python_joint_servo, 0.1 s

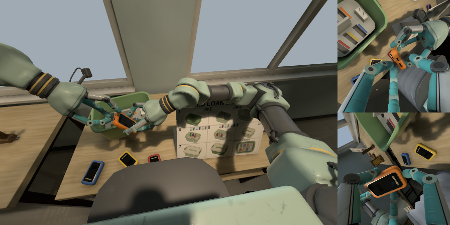R joints 77 32 -79 128 -115 51 54, 371 88 1030, 0 83 -55, -88 -27 -40, 58, tips 0 -40 146, 27 15 146, -35 21 146. L joints 115 62 -101 126 -77 72 -51, 375 156 1091, 0 -58 -82, 0 -82 58, 28, tips 0 47 146, 8 -5 146, -9 -5 147. Torso joints 361. Base. Head -9 49. Camera 103 -11 1393, 65 -10 -75, -15 -99 0
right.servo_j([1.345, 0.558, -1.377, 2.236, -2.008, 0.891, 0.950])
right.gripper.move(0.058)
right.move_thumb(0.000, -0.040, 0.146)
right.move_index(0.027, 0.015, 0.146)
right.move_middle(-0.035, 0.021, 0.146)
left.servo_j([2.013, 1.083, -1.755, 2.204, -1.342, 1.264, -0.883])
left.gripper.move(0.028)
left.move_thumb(0.000, 0.047, 0.146)
left.move_index(0.008, -0.005, 0.146)
left.move_middle(-0.009, -0.005, 0.147)
torso.move(0.361)
base.move(0.000, 0.000, 0.000)
head.move(-0.150, 0.851)

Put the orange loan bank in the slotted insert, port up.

right.gripper.move(0.043)
right.move_thumb(-0.001, -0.024, 0.142)
right.move_index(0.025, 0.014, 0.145)
right.move_middle(-0.019, 0.002, 0.139)
left.gripper.move(0.024)
left.move_thumb(0.000, 0.040, 0.146)
